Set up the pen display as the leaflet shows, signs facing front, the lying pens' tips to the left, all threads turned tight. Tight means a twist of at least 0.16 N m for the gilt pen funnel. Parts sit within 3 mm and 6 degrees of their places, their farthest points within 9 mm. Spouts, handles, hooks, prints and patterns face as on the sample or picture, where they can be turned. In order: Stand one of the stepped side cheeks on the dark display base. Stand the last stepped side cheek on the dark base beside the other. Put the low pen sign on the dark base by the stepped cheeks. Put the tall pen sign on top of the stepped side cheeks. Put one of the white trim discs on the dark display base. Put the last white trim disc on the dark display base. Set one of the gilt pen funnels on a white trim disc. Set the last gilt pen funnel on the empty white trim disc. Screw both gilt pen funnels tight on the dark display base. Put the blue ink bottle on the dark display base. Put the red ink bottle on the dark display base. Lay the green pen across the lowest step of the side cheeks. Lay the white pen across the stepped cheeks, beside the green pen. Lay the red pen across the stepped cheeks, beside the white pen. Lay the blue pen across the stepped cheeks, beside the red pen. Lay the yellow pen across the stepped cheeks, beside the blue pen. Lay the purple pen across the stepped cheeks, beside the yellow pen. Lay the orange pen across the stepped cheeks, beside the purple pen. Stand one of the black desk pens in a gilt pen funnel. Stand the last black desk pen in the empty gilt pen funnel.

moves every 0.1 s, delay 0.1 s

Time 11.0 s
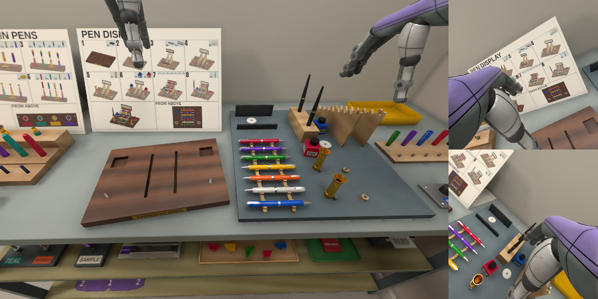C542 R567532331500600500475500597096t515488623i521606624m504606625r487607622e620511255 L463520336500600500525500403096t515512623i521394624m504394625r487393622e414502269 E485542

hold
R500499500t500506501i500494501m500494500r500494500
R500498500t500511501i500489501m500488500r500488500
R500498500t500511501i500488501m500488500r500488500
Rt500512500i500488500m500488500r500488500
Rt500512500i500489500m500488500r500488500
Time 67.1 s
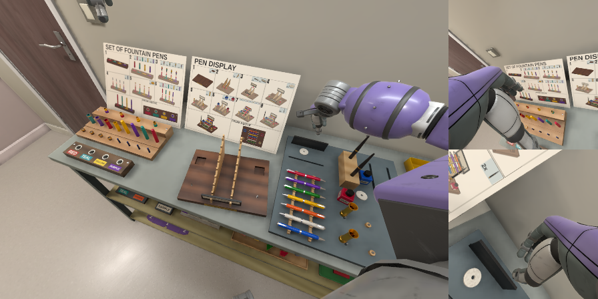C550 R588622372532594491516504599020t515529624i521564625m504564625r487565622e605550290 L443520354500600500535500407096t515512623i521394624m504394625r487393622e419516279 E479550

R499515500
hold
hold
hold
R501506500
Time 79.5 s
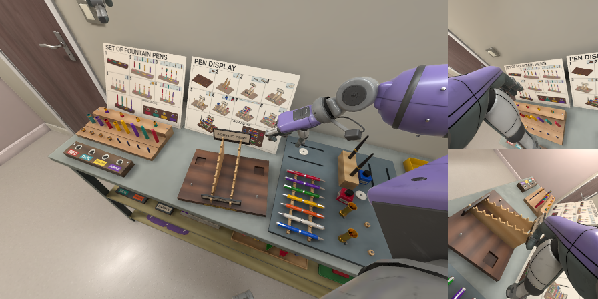C550 R551603342507599515408501540040t515506623i516577607m506543574r490540566e616527277 L443521354500600500535500407096t515512623i521394624m504394625r487393622e419516280 E479550

R524511504497538503500t501511484
R524511506498537503500t501509495i501496499r500500499e503498494 Le500500501
R524511510498538503500t499495504i500500499r499500500
R527514515498543503500t500501497i500501500
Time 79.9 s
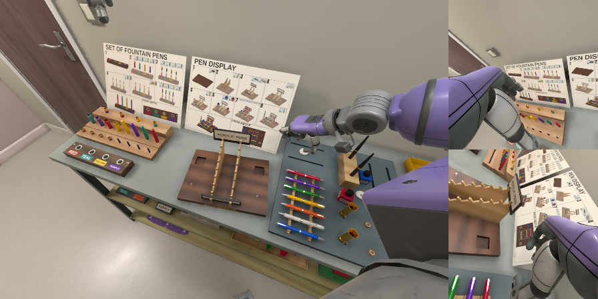C550 R560607343509599508436500577027t516517611i517575607m506543574r490540566e618525274 L443521354500600500536500407096t515512623i521394624m504394625r487393622e419516280 E479550

R530517519499548504500t500506496i501494498m500500498r500500499
R530519524500551504500t500517494i502486496m500500497r500500497
R532523529500555504500t500498499i500502501m500500501r501500500
R531526535501555504500t500495498m500500502r500500501
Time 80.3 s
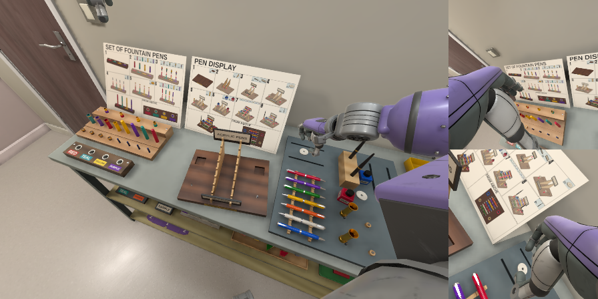C550 R572615351506600500501500600015t516525608i518566605m506543572r490540564e615533280 L443520354500600500535500407096t515512623i521394624m504394625r487393622e419516280 E479550

R528530536502552504500
R520537528502540503500
R512542518501525501500
R505536508501511500500
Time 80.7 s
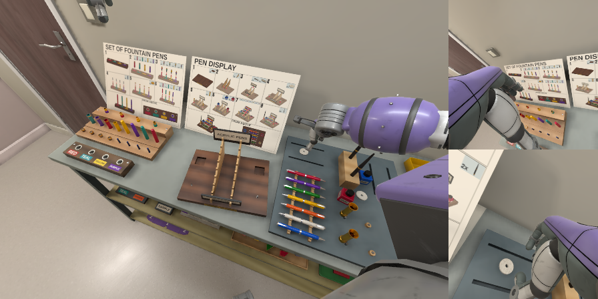C550 R582629363500600500561500579027t516518606i517576608m506543575r490540566e607549289 L443520354500600500536500407096t515512623i521394624m504394625r487393622e419516279 E479550

R501527502500504500500e489514507
R500515500
hold
hold
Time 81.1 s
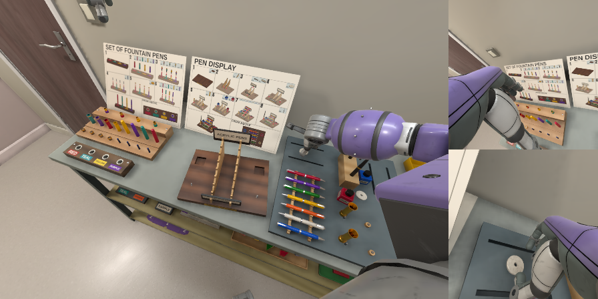C550 R583638365500600500566500575027t516518606i517577608m506543575r490540566e603553291 L443520354500600500536500407096t515512623i521394624m504394625r487393622e419516280 E479550

hold
R500506500
R500512500
R500515500
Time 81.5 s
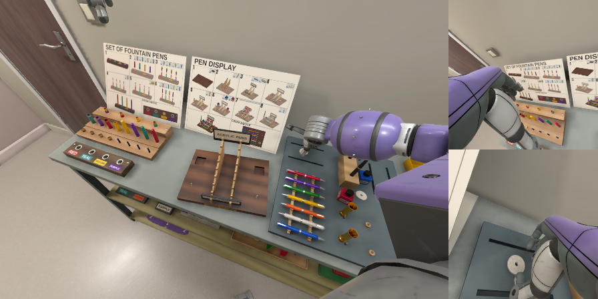C550 R583640365500600500566500575027t516518606i517577608m506543575r490540566e603554292 L443521354500600500535500407096t515512623i521394624m504394625r487393622e419516280 E479550

R500514500t500502500i500497500
R499509500t500505500i500495500
R500503500t501505500i500495500
Ri501495500
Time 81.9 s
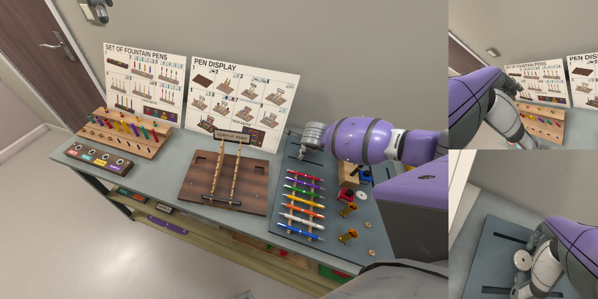C550 R583644365500600500566500575023t516521606i516573607m506543575r490540566e601557292 L443521354500600500535500407096t515512623i521394624m504394625r487393622e419516280 E479550

Ri501495500
Rt500501500i500495500
Rt499496500i500496500
Rt500499500i500500501
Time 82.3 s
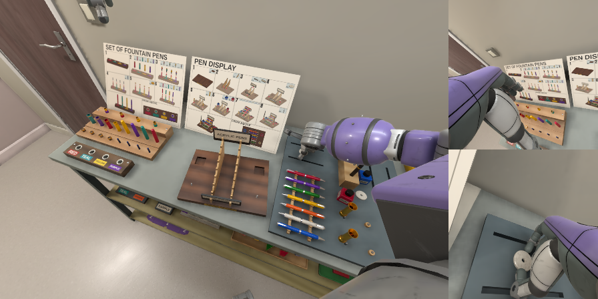C550 R583644365500600500566500575018t517523606i517568607m506543575r490540566e601557292 L443521354500600500535500407096t515512623i521394624m504394625r487393622e419516280 E479550

Rt500503500i500499500m500500498r500500499
Rt500505499i500498499m500500497r500500497
R500500500i500497499m500500497
R500497500t501503499i501496499m500500497r500500497
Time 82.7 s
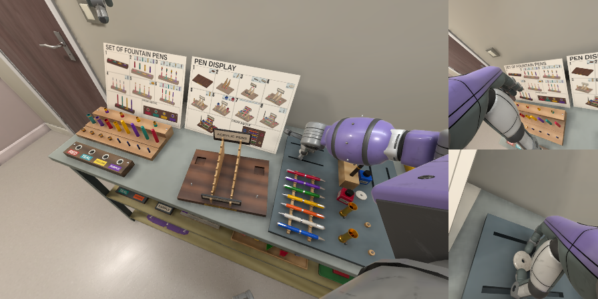C550 R583644365500600500566500575017t516524606i517568607m506543572r490541564e601557292 L443521354500600500535500407096t515512623i521394624m504394625r487393622e419516280 E479550

R500492499m500500497r500500497
R498485496m500500497
R493480491500498500500t499502499m500500497r500501497
R482476478500495500500
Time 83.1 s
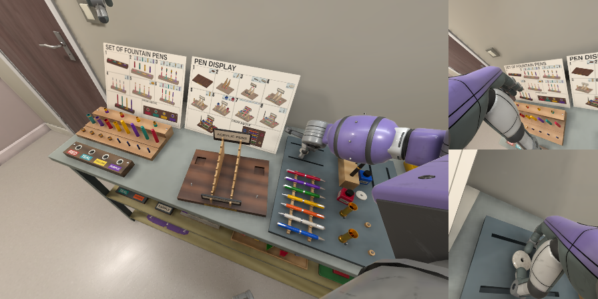C550 R582640363500600500566500575016t518525606i518568608m506544569r490541560e604553291 L443521354500600500535500407096t515512623i521394624m504394625r487393622e419516280 E479550

R470474465500492500500m500500497r500501498
R462476457500490500500
R457480455500488500500
R451484455500487500500
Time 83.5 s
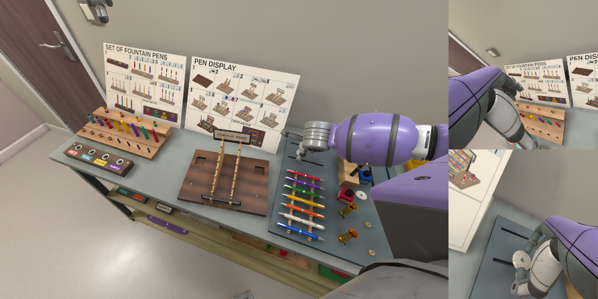C550 R567629346501600501554499584016t517525607i518568608m506544565r490542558e609547287 L443521354500600500535500407096t515512623i521394624m504394625r487393622e419516280 E479550

R448487458499487500500
R444490462499487501500e488515510
R442492468499486501500m500501499r500501499
R440494473500486500500
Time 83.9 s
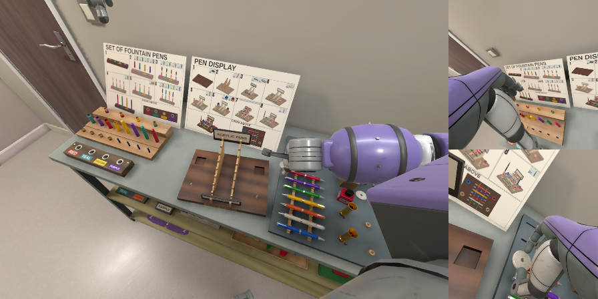C550 R546624332500600501539499592016t517525607i518568608m506544565r490542558e604554290 L443521354500600500535500407096t515512623i521394624m504394625r487393622e419516280 E479550

R438497477500486500500
R435499483500486500500e458535521
R434501488499486500500e452532522
R433503493499486500500e448528520
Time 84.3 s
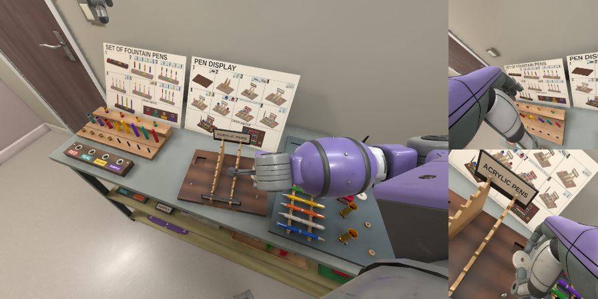C550 R519623323500600501519499598016t517525607i518568608m506545564r490543557e587568298 L443521354500600500535500407096t515512623i521394624m504394625r487393622e419516280 E479550

R434506498500487500500e446523517
R434508504500487501500e446518514
R435512507500488500500e447514511
R440518510500489500500e451510507
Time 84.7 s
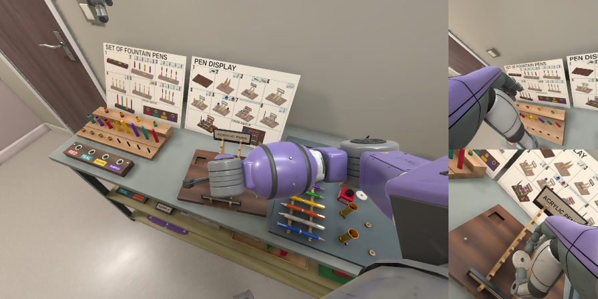C550 R488627323501600500498500600016t517525607i518568608m506545564r490543557e564577304 L443520354500600500536500407096t515512623i521394624m504394625r487393622e419516280 E479550

R448521512501490501500e458507503
R465522509500493501500
R482518506500496501500
R494511503
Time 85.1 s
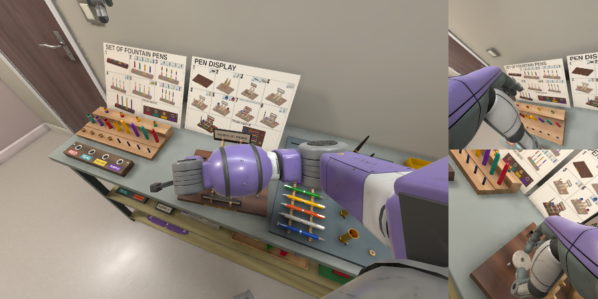C550 R472634327501600500487500599016t517525607i518568608m506545564r490543557e551579305 L443521354500600500536500407096t515512623i521394624m504394625r487393622e419516280 E479550

hold
hold
hold
hold
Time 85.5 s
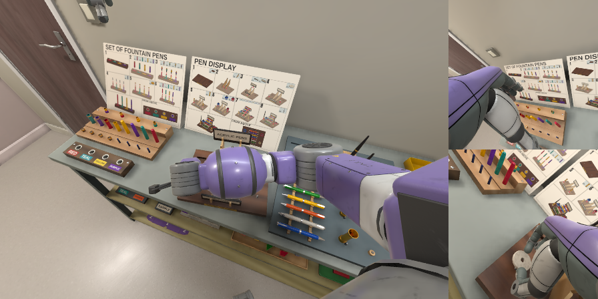C550 R472636328500600500487500599016t517525607i518568608m506545564r490543557e550580305 L443520354500600500535500407096t515512623i521394624m504394625r487393622e419516280 E479550

R503503499501500501500
R504506498503500501500
R503507498
R501506500
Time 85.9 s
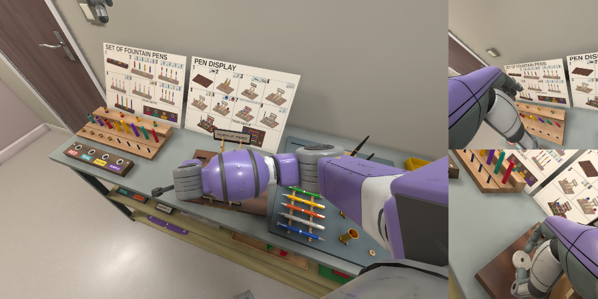C550 R473638327499600503486497599016t517525607i518568608m506545564r490543557e551581304 L443520354500600500535500407096t515512623i521394624m504394625r487393622e419516280 E479550

R501506501
R500507500
R500507500
R500507500
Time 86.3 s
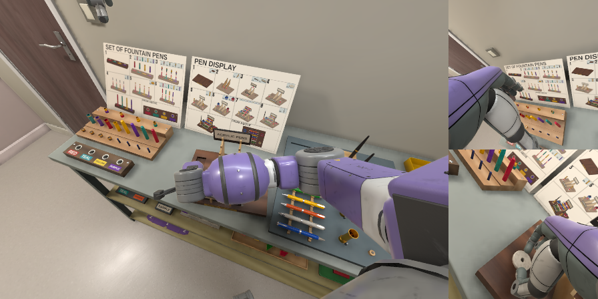C550 R473641327499600503487497599016t517525607i518568608m506545564r490543557e551582303 L443520354500600500535500407096t515512623i521394624m504394625r487393622e419516280 E479550

R500504500
hold
hold
Ri500496499
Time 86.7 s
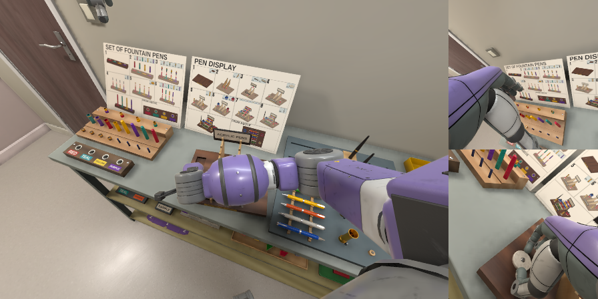C550 R473642327499600503487497599016t517525607i518568608m506545564r490543557e551582302 L443520354500600500535500407096t515512623i521394624m504394625r487393622e419516280 E479550

Rt500501500i500499500
Rt500499500i500501500
Rt500498500i500502500
Rt500497500i500503500
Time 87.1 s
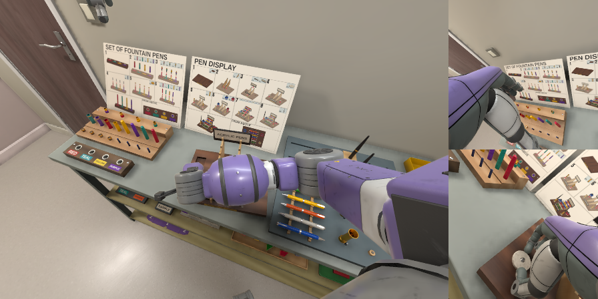C550 R473642327499600503487497599018t517524607i517568608m506545564r490543557e551582302 L443520354500600500535500407096t515512623i521394624m504394625r487393622e419516280 E479550

Rt499494500i499506500m500499504r500499504
Rt499496500m500500506r500498506
Rm500500506r500498506
Rm500500506r500499505
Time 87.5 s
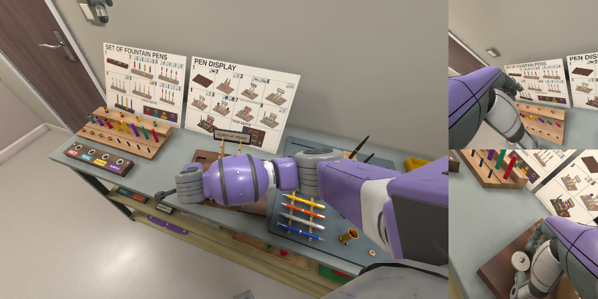C550 R473642327499600503487497599025t516519607i517574608m506544570r490541563e551582302 L443520354500600500535500407096t515512623i521394624m504394625r487393622e419516280 E479550

hold
R500499500
R501492500m500500501
R504483501500501501500t500498500i499502500
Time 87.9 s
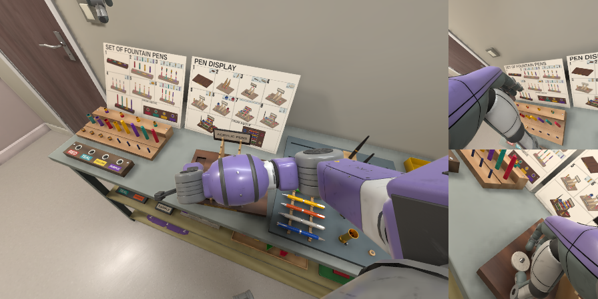C550 R473641327499600503487497599025t516519607i516574608m506544574r490540566e552582303 L443520354500600500535500407096t515512623i521394624m504394625r487393622e419516280 E479550

R516472505500503501500e515488509
R530464509500505500500i500502500e526482510
R541460514500507499500e535479509
R547461516499508499500e539477505
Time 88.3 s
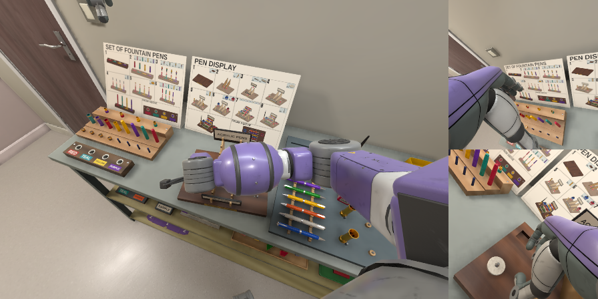C550 R484626331499600503493497600028t516517607i516577608m506544574r490540566e562575306 L443520354500600500535500406096t515512623i521394624m504394625r487393622e419516280 E479550

R550463516499509499500e541476502
R552462516500509500500e542473500
R554464517499509500500e543472496
R553466517499509499500e541471493
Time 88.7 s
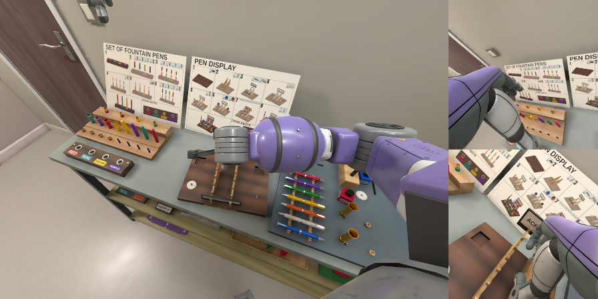C550 R506611337499600502506498600028t516517607i516577608m506544574r490540566e580564306 L443521354500600500536500407096t515512623i521394624m504394625r487393622e419516280 E479550

R553466518500510499500e540468489
R552469517499510499500e538468487
R551471517499509500500
R548475515499508500500
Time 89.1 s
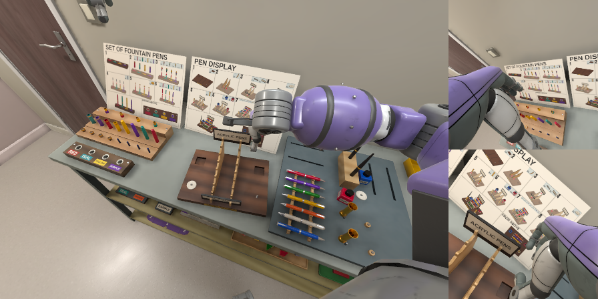C550 R528597345500600502520498598028t516517607i516577608m506544574r490540566e597550300 L443521354500600500536500407096t515512623i521394624m504394625r487393622e419516280 E479550

R536482511500506500500
R523490507500504499500
R510497504
R503499502
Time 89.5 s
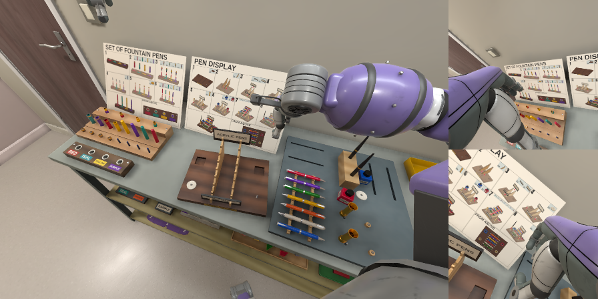C550 R539592348500600502526498596028t516517607i516577608m506544574r490540566e603544295 L443520354500600500535500407096t515512623i521394624m504394625r487393622e419516280 E479550

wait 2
R500500500
B500504495
B500510486
B500517475
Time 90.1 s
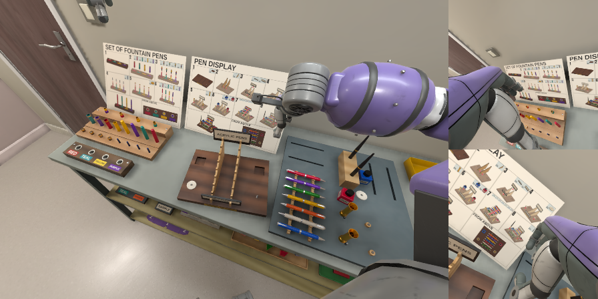C550 R539592348500600502526499596028t516517607i516577608m506544574r490540566e603544294 L443520354500600500536500407096t515512623i521394624m504394625r487393622e418516280 E479550

B500523466
B500528458
B500532453
B500534450
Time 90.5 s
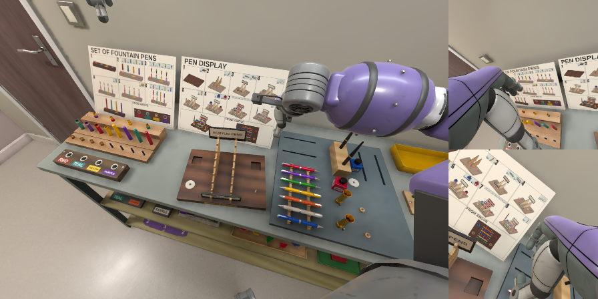C550 R539592348500600502526498596028t516517607i516577608m506544574r490540566e603544293 L443520354500600500536500407096t515512623i521394624m504394625r487393622e418516280 E479550

B501535447
B501534450
B501532452
B500529457
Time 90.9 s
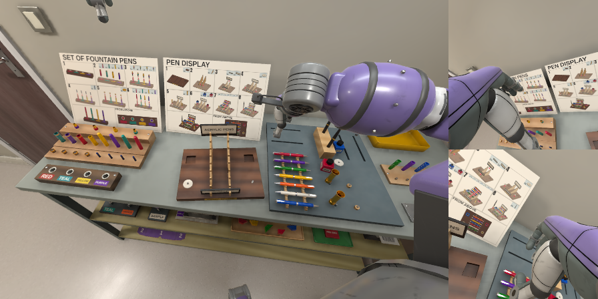C550 R539592348500600502526498596028t516517607i516577608m506544574r490540566e603544293 L443520354500600500536500407096t515512623i521394624m504394625r487393622e418516281 E479550

B500523465
B500518474
B500511484
hold
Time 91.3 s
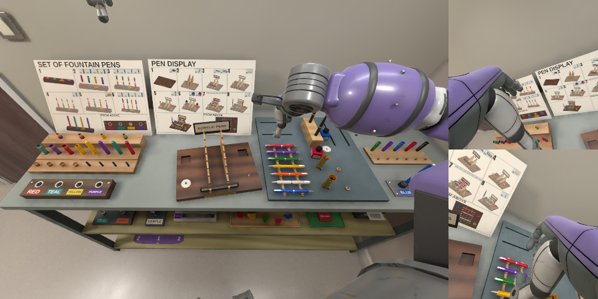C550 R539592348500600502526498596028t516517607i516577608m506544574r490540566e604544295 L444520354500600500535500407096t515512623i521394624m504394625r487393622e419516280 E479550

hold
hold
hold
hold
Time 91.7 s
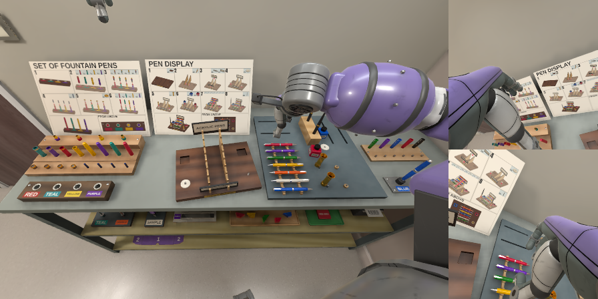C550 R539592348500600502526498596028t516517607i516577608m506544574r490540566e603544295 L443520354500600500535500407096t515512623i521394624m504394625r487393622e419516279 E479550

R500499500
R506497502500501500500
R515494505500503500500
R530498510500505500500
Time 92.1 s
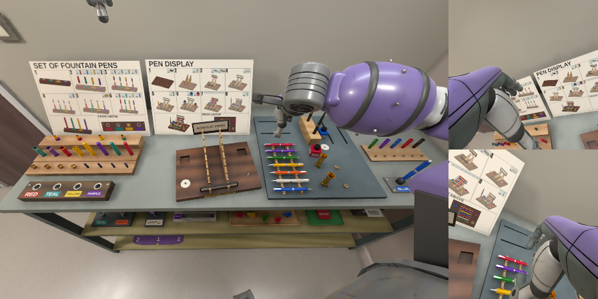C550 R541591349500600502527498596028t516517607i516577608m506544574r490540566e605543294 L443520354500600500535500407096t515512623i521394624m504394625r487393622e419516280 E479550

R543505514500507500500
R553512517499509500500
R556517518499510500500
R556521518500509500500
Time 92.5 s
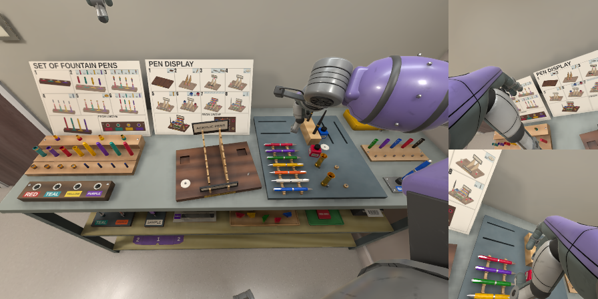C550 R563595356500600500540499592028t516517607i516577608m506544574r490540566e612536286 L443520354500600500535500407096t515512623i521394624m504394625r487393622e419516280 E479550

R555523518500509500500
R554525518500509500500
R552527517500509500500
R552530517500509500500
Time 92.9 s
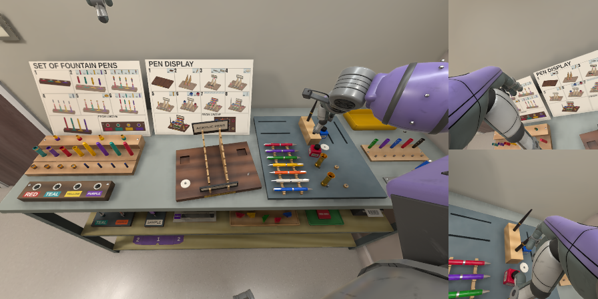C550 R583604362500600500550500587028t516517607i516577608m506544574r490540566e614534282 L443520354500600500535500407096t515512623i521394624m504394625r487393622e419516280 E479550

R550533516500509500500
R544538514500508500500
R535543512500506500500
R520549507
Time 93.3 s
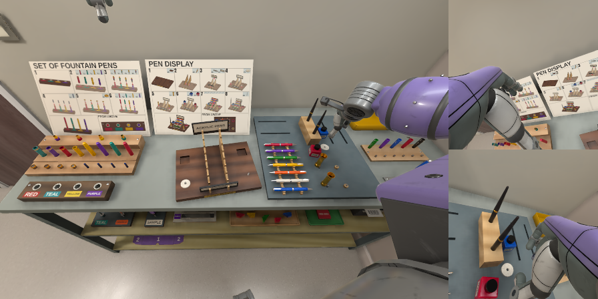C550 R603618368500600499560501580028t516517607i516577608m506544574r490540566e612540284 L443520354500600500535500407096t515512623i521394624m504394625r487393622e419516280 E479550

R507550502e487525512
R499540500
R498525501
R499513499
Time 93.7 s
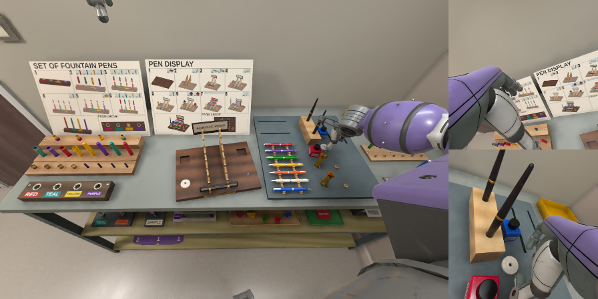C550 R607636370500600500561500579028t516517607i516577608m506544574r490540566e607549288 L443520354500600500536500407096t515512623i521394624m504394625r487393622e419516280 E479550

R499504500501501500500
hold
hold
R499506502
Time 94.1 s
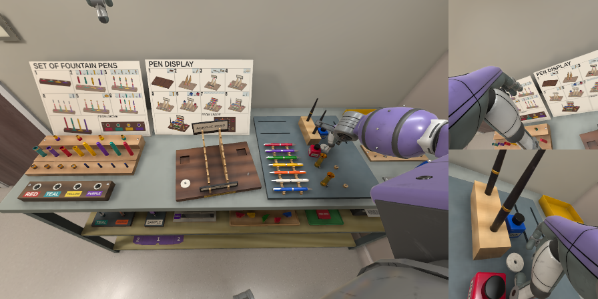C550 R607638370500600500562500579028t516517607i516577608m506544574r490540566e607549288 L443521354500600500536500407096t515512623i521394624m504394625r487393622e419516280 E479550

R499512504
R499515503
R500514501t500503500i500497500
R499509500t501505500i501495500
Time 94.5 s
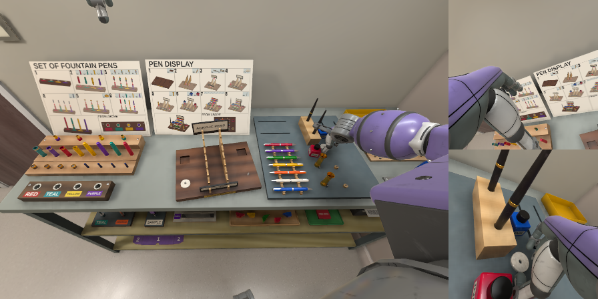C550 R607643371500600500562500579028t516517607i516577608m506544574r490540566e604553290 L443521354500600500535500407096t515512623i521394624m504394625r487393622e419516280 E479550

Ri501495500
Rt501503500i501495500
Rt500502500i500495500
Ri500495500
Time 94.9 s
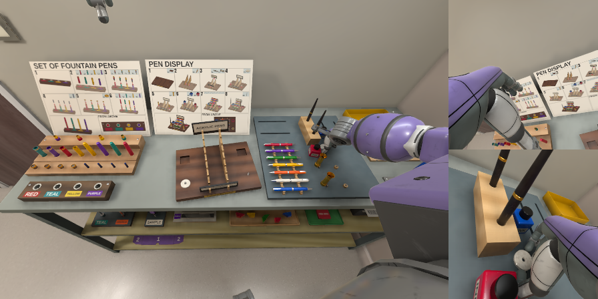C550 R607644371500600501562500579020t517522606i517571607m506544574r490540566e604554290 L443521354500600500535500407096t515512623i521394624m504394625r487393622e419516280 E479550

Rt500502500i500496500
Rt501504500i501496501
Rt500499500i500500501
Rt500502499i500498499m500500499r500500499
R500501500t500503499i500497499m500500497r500500497
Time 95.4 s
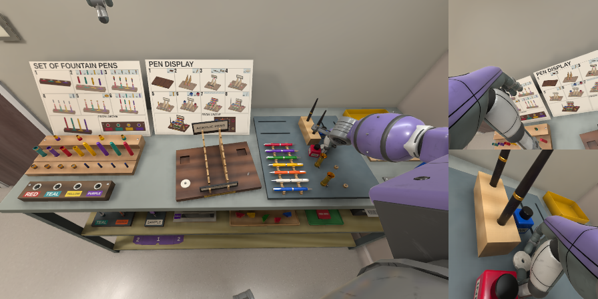C550 R606644371500600501562500579018t517523606i517567607m506544574r490540565e604554290 L443521354500600500535500407096t515512623i521394624m504394625r487393622e419516280 E479550

R500498500t500505499i500496499
R500492500m500500497r500500497
R499484500t500503499m500500497r500500497
R496474499i501495498m500500497
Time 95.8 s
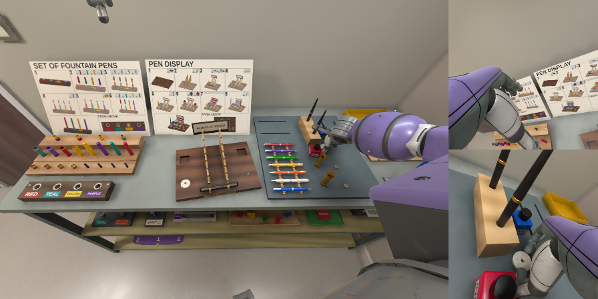C550 R606639371500600501562500579016t517525607i517567608m506544569r490541561e606552289 L443521354500600500535500407096t515512623i521394624m504394625r487393622e419516280 E479550

R487461495499499500500m500500497r500501497
R477451490
R464453485500498500500m500500497r500501498
R453460480500498500500
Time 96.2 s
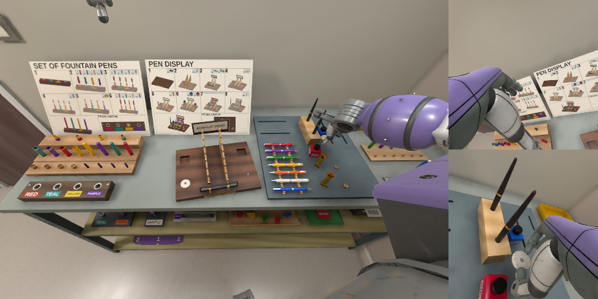C550 R597623367500600500560500580016t517525607i517567608m506544567r490542559e611542285 L443521354500600500535500407096t515512623i521394624m504394625r487393622e419516280 E479550

R445473477500498500500
R440485476499497500500
R436496475499497501500
R436505474499497501500e485521516
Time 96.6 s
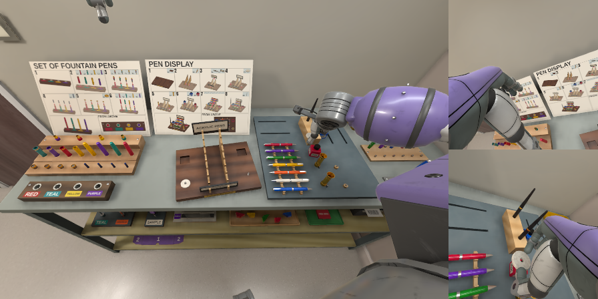C550 R569615356500600500557500582016t517525607i517567608m506544565r490542558e610543287 L443521354500600500536500407096t515512623i521394624m504394625r487393622e419516280 E479550

R437514474e479527520
R438519475500498500500t500501499i501496498m500501500r500501499e473532521
R441523476500497500500t499500499i500497498r500500501
R443527477500497500500m500500502
